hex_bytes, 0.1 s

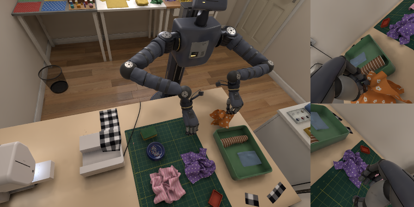R 256 774 398, 2 100 -8, 42 -8 -90, 34, tips 15 22 125, 21 71 125, 4 72 125, -12 72 122, -27 74 109. L 524 781 524, 4 99 -14, -20 14 97, 0, tips 13 -41 124, 22 -51 126, 3 -51 126, -13 -47 122, -28 -49 109. Base. Camera 1677, 6 81 58, 100 -8 0

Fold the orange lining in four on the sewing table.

800800800800800800A3A800800800800800800800800800800800800800800800804853831800800800FFF800800800800800800800800800800800800800800800800800800
